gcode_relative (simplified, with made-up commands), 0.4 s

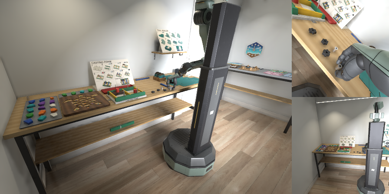R 198 170 26, 5 1 -100, 94 33 5, 23, tips 19 34 149, 31 74 150, 8 77 150, -14 48 80. Base. Camera -779 1112 488, 77 -50 -39, -54 -84 1

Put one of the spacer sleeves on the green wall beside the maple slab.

G91 G1 X-0.1 Y0.0 Z-1.9 A0.0 B0.0 C0.0 S10.2
M100 (thumb) 0.2 4.4 0.0
M100 (index) 0.0 -5.1 0.7
M100 (middle) 0.0 -5.9 0.1
